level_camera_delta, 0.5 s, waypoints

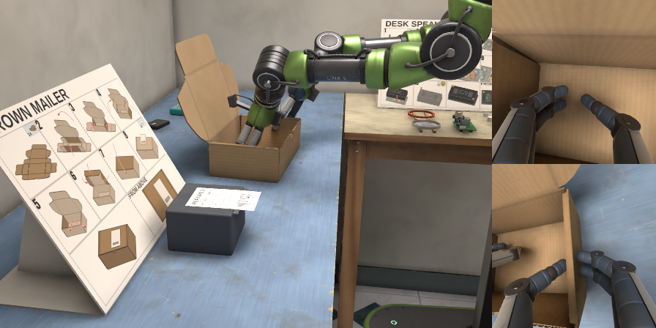R 76 397 1321, -51 86 -5, 27 21 94, 12, tips 0 -16 141, 12 12 143, -12 14 144. L -7 429 1175, -37 93 -3, 28 14 95, 19, tips 0 19 145, 12 -17 147, -12 -18 147. Base. Camera 1252, 0 35 94, 100 1 0

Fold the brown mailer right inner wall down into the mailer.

R503508498523500492488t500519493i500486494m500484493 L503512500499500499521t500521504i500500500m500500500 B500500500
